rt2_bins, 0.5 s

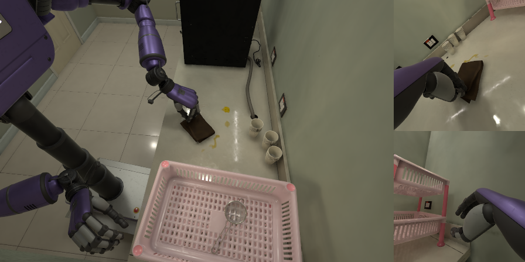R 500 -304 163, 87 -22 -45, 23 -63 74, 54, tips 26 42 218, 37 122 220, 7 122 219, -22 123 213, -48 126 191. L 609 394 51, 6 0 -100, -100 -3 -6, 0, tips 24 -73 218, 41 -84 219, 10 -91 219, -17 -71 111, -37 -70 100. Camera 837 -336 1031, -13 54 -83, 98 21 -1

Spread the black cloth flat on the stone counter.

0 134 177 132 148 155 133 171 128 128 128 128 128 128 128 128 128 128 128 128 128 128 128 142 128 183 129 111 129 255 128 128 128 128 128 128 128 128 128 127 127 121 128 126 122
